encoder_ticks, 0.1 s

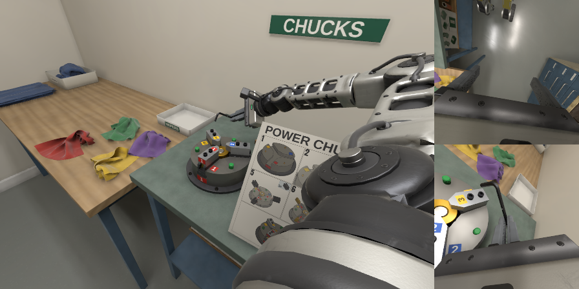R joints 52 101 -77 84 -33 17 -109, 440 -628 1013, 82 -4 -57, 44 -60 67, 5. L joints 154 38 -118 95 138 -103 50, 357 188 1307, 0 0 -100, 0 100 0, 110. Torso joints 468. Base. Head -53 36. Camera 93 -70 1358, 49 -65 -58, -79 -61 0
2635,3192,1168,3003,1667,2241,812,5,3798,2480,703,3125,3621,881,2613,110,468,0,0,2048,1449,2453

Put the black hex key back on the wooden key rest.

2562,3195,1208,2988,1692,2255,1011,0,3798,2480,703,3125,3621,881,2613,110,468,0,0,2048,1450,2452
